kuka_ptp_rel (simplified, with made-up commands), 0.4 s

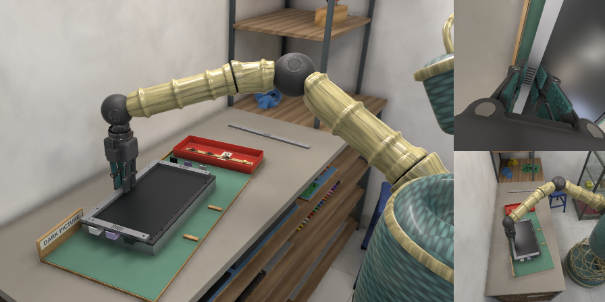R joints 118 10 51 66 -50 -75 119, 910 9 71, 1 0 -100, -98 -22 -1, 19. Torso joints 432. Camera 29 712 741, 52 -72 -46, -80 -59 1

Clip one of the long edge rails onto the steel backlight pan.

PTP_REL {A1 0.92, A2 -0.08, A3 0.01, A4 -0.12, A5 0.62, A6 -0.67, A7 -0.17}
GRIP(0.0)
